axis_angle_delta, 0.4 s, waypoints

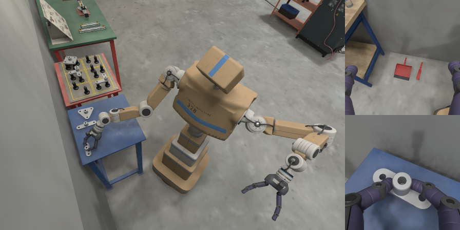R 611 -491 28, 75 -2 -66, -3 -100 0, 18, tips 0 -19 145, 0 16 146. L 368 455 368, 78 -7 -63, -15 -99 -7, 126, tips 0 75 146, 0 -74 147. Base. Camera 747 132 1171, -52 -25 -82, -59 80 12

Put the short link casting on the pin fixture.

right position: 0.1 -0.1 0.1; gripper: 0.3; thumb: 0.0 2.1 -1.0; index: 0.0 -3.0 -1.6
left position: 0.0 0.0 0.0
base: 0.0 0.0 0.0
